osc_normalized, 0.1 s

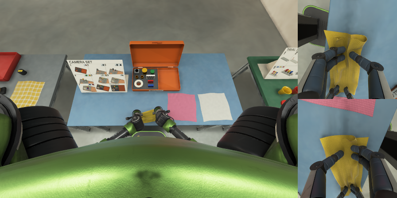R 305 -71 18, 5 1 -100, -98 -20 -5, 16, tips 0 -17 144, 12 16 146, -12 16 146. L 280 87 18, 5 1 -100, 98 20 5, 8, tips 0 13 143, 12 -12 145, -12 -12 145. Base. Head 0 69. Camera 87 0 953, 36 0 -93, 0 -100 0

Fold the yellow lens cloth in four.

[0.000, 0.000, 0.000, 0.000, 0.000, 0.000, 0.83, 0.000, 0.009, 0.002, 0.000, 0.000, 0.000, 0.000, 0.000, 0.000, -0.008, 0.001, -0.006, 0.000, -0.017, 0.000, 0.96, 0.000, -0.015, 0.000, 0.000, 0.000, 0.000, 0.000, 0.000, 0.000, 0.000, 0.000, 0.000, 0.000, 0.000]
